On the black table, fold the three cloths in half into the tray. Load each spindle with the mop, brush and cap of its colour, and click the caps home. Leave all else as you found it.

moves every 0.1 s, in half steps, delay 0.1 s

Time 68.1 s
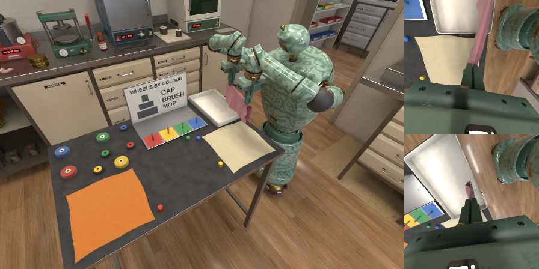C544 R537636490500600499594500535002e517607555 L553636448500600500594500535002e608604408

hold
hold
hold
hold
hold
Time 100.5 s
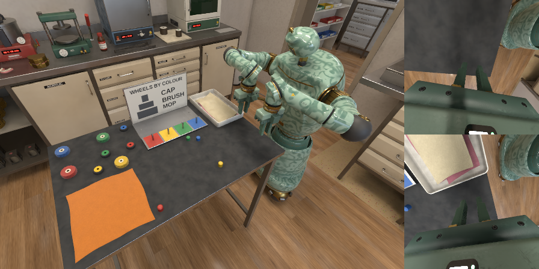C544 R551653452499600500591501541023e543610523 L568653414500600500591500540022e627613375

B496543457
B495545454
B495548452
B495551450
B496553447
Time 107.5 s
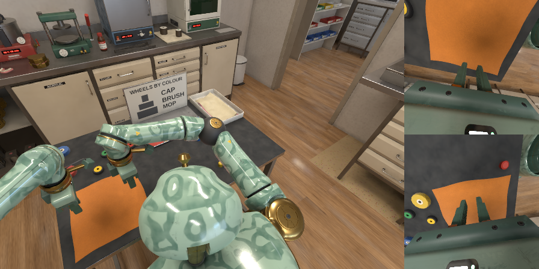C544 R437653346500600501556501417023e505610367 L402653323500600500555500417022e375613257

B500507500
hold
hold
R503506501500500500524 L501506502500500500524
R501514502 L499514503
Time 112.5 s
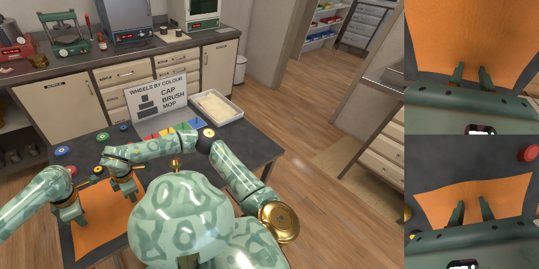C544 R436673346500600500555500416032e504623370 L400673325500600500555500416032e371626259

R499504503500500500497 L500506500500500500497
hold
R500506500500500500497 L500504500500500500497
hold
R500506500500500500497 L498506501500500500497
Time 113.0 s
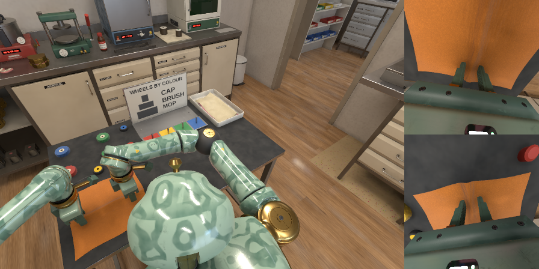C544 R436673347500600500555500417028e504623370 L400673325500600500555500416027e371626259

hold
R501506502500500500497 L499506498500500500497
hold
R499506503502500499497 L500506500500500500497
hold
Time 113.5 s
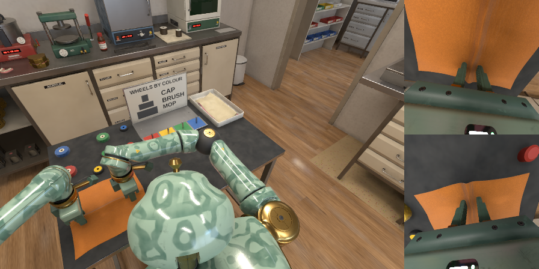C544 R436673347500600500555500417021e504623370 L400673325500600501555500416021e371626258

R500506500500500500497 L498504501498500501497
L498506501
R499504503500500500497 L500506500500500500497
hold
R500506500500500500497 L499506498500500500497
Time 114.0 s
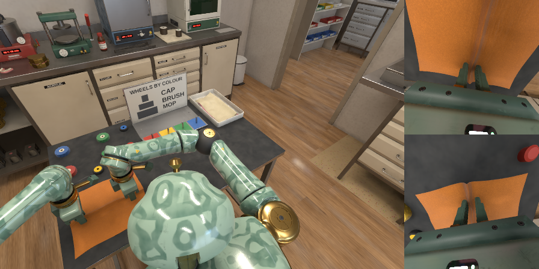C544 R436673347500600500555500417017e504623370 L400673325500600500555500416016e371626259

hold
R500506500500500500497 L498506501500500500497
hold
R501506502502500499497 L500506500500500500497
hold
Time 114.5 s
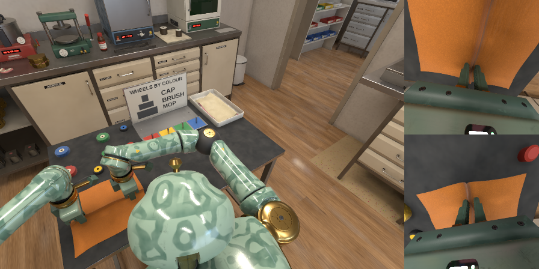C544 R436673347500600500555500417010e504623370 L400673325500600500555500416010e371626259

R498506501500500500497 L499506498500500500497
hold
R500504500500500500497 L498506501498500501497
hold
R500506500
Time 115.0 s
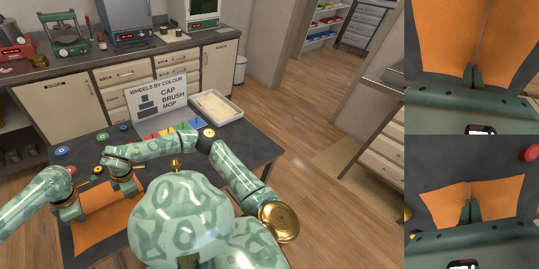C544 R436673347500600500555500417002e504623370 L400673325500600500554500416002e371626259

hold
hold
R500506500500500500507 L499504498500498500507
hold
L500506500500500500500
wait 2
R500504500
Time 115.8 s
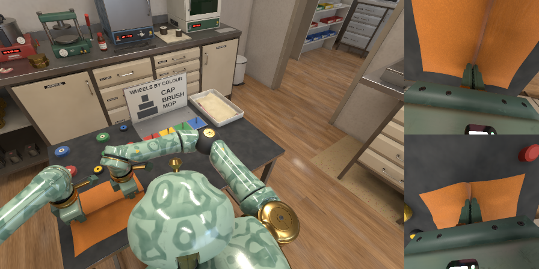C544 R436673347499600500555501417003e504623370 L400673325500600500555500416002e371626259

hold
R500506500
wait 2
R500498500499500498490 L499498498500500500490
R500488500 L500488500
R502476499 L500476500
R502464499 L502464499
R502456499 L500454500
R500448500 L500448500
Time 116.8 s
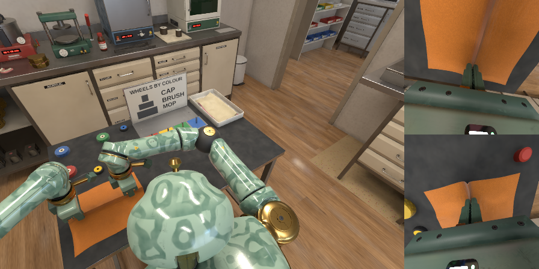C544 R436667347500600500555500417002e504618369 L400667325500600500555501416002e372621259

R500446500 L502446499
R502446499 L499446498
R502446499 L499446498
R500446500 L500446500499500498500
R500446500 L500446500
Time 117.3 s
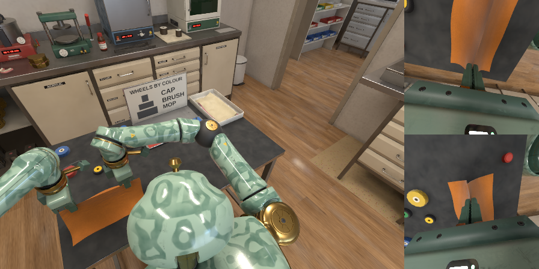C544 R436652347500600500555500417002e504608366 L400652325500600500555500416002e374612259

R502448499502502499500 L500446500
R501452502 L502452499
R500458500 L502458499
R502466499 L500466500
R502472499 L500472500
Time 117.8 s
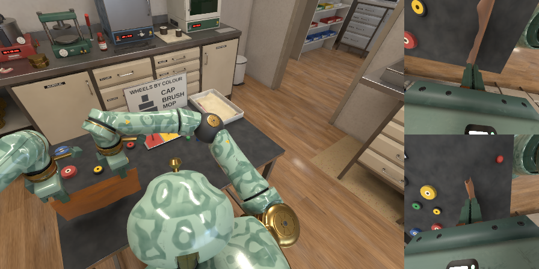C544 R436639347500600500555500416002e504600361 L400639325501600500555500416002e377604259

R500478500 L501478497
R500484500 L501484497
L500490500
hold
hold
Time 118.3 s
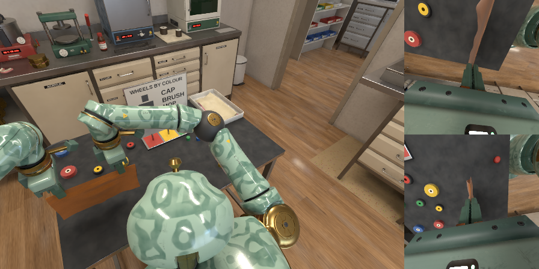C544 R436635347500600500555500416002e504598360 L400635325501600500555500416002e378601259

hold
R502498499
hold
hold
hold
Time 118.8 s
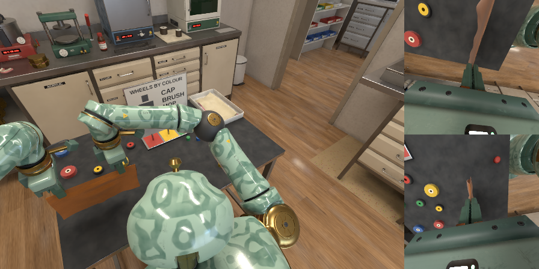C544 R436635347500600500555500416002e504598360 L400635325500600500555500416002e378601259

hold
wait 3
B500499500
B500494500
B500486500
B501479500
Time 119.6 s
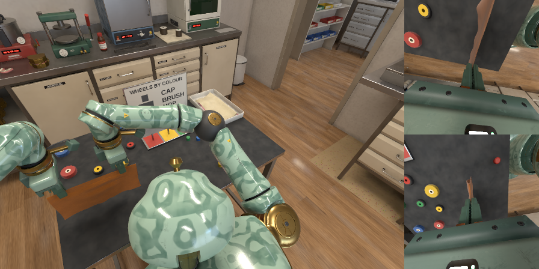C544 R438635348501600500555500416002e507598362 L402635326501600500555500416002e381601261

B501472499
B501465499
B501459500
B502454500
B502448499
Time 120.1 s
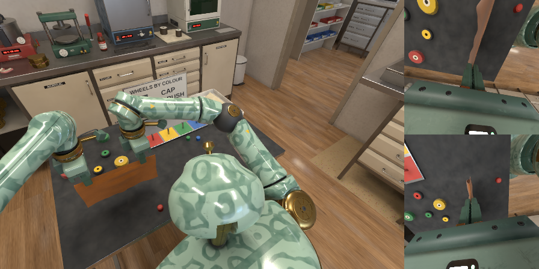C544 R455635360500600500554500416002e523598374 L419635339501600500555500416002e397601273

B502443499
B502439499
B502437499
B502433499
B502431499
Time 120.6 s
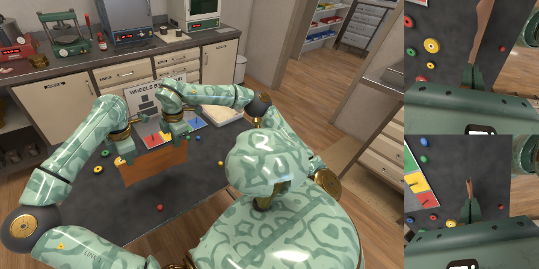C544 R483635381500600500554500416002e552598394 L447635359501600500554500416002e425601293

B502430499
B502430499
B502431500
B502432499
B502433499
